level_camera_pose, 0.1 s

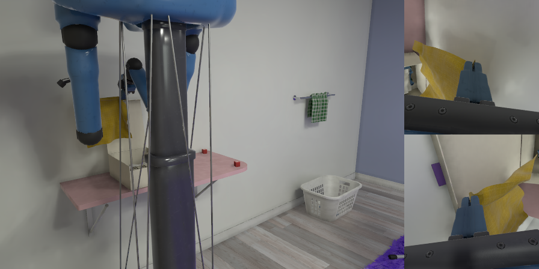R -422 112 1537, -44 69 57, 42 72 -55, 2. L -606 112 1395, -44 70 57, -42 -72 56, 2. Base. Camera 556, 0 21 98, 100 1 0
R395528634456569557542572445002 L348528599456570557458428556002 B500500500

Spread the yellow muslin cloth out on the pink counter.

R395528634456569557542572445000 L348528599456570557458428556000 B500498500
